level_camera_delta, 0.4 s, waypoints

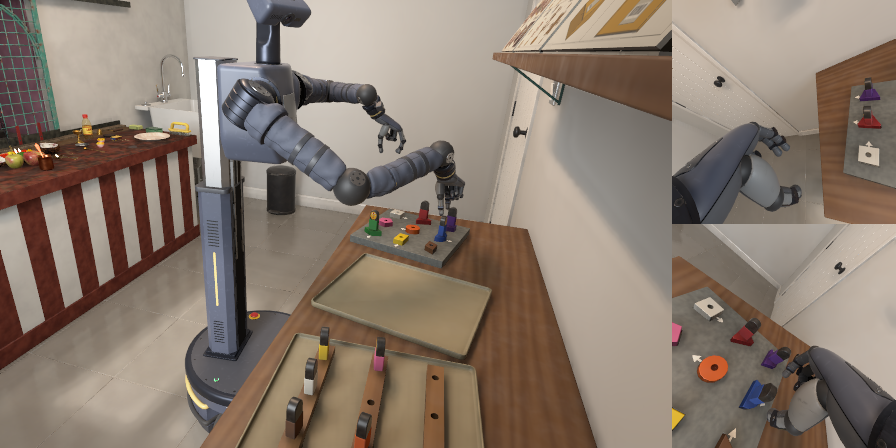R 373 464 1285, 10 99 -6, 51 0 86, 33, tips 15 14 124, 15 80 126, 7 44 69, -10 40 61, -22 40 55. L 223 355 1602, 0 100 0, -97 0 -22, 51, tips 15 -13 124, 24 -79 125, 6 -80 125, -10 -40 66, -21 -39 60. Base. Camera 597, 2 39 92, 100 -5 0

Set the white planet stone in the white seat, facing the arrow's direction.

R436498385495555495500t500500500i500501499m499500505r500500504l501499504 L500500499500500500501t500500500i500500500r500500499l500500500
